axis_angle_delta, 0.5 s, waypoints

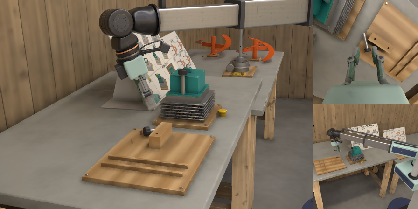R 618 640 96, -26 -19 -95, -58 82 0, 33. Base. Camera 208 1633 446, 34 -88 -32, -94 -35 -4

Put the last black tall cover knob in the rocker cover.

position: 0.4 1.0 -3.0; rotation: -0.10 0.11 0.99 10.2
base: 0.0 0.0 0.0
